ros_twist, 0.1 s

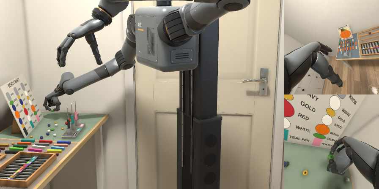R 420 -714 52, 5 -4 -100, 61 -79 6, 6, tips 17 29 108, 25 60 109, 6 44 66, -13 41 59. L 464 274 471, 6 -1 -100, -100 0 -6, 96, tips 17 13 122, 29 -106 123, 6 -107 125, -18 -107 121. Base. Camera 723 1416 639, -36 -90 -23, -93 38 -2

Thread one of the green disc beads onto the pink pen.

right_twist: {linear: {x: -0.055, y: 0.124, z: 0.175}, angular: {x: -0.02, y: 0.00, z: -0.01}}
right_gripper: {position: 0.000}
right_thumb: {thumb_x: 0.000, thumb_y: 0.000, thumb_z: 0.000}
right_index: {index_x: 0.000, index_y: 0.000, index_z: 0.000}
right_middle: {middle_x: 0.000, middle_y: 0.000, middle_z: 0.000}
right_ring: {ring_x: 0.000, ring_y: 0.000, ring_z: 0.000}
left_twist: {linear: {x: 0.000, y: 0.000, z: 0.000}, angular: {x: 0.00, y: 0.00, z: 0.00}}
left_gripper: {position: 0.096}
left_thumb: {thumb_x: 0.000, thumb_y: 0.000, thumb_z: 0.000}
left_index: {index_x: 0.000, index_y: 0.000, index_z: 0.000}
left_middle: {middle_x: 0.000, middle_y: 0.000, middle_z: 0.000}
left_ring: {ring_x: 0.000, ring_y: 0.000, ring_z: 0.000}
cmd_vel: {linear: {x: 0.000, y: 0.000}, angular: {z: 0.00}}
